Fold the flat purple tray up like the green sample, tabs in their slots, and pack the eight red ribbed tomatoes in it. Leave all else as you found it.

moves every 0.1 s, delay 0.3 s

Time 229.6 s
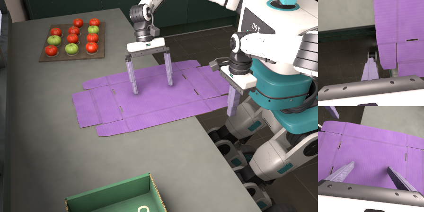C540 R496669479516591461408500461128e517601573 L562674448500600501462499592000e581579380

L485498496516500506500
L485498495516500506500
L485497494516501506500
L485497495515501506500
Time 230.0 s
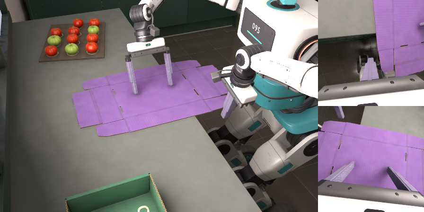C540 R496669479516591461408500461128e517601573 L556673446491596525464473590000e598592365

L485497495515501506500
L485497495516501506500
L486496495515500506500
L487498496512500505500
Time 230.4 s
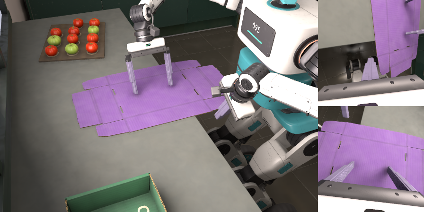C540 R496669479516591461408500461128e517601573 L550671444482586547469450581000e614605359

L489506504507500503500
L492515513
L493518517
L494515516
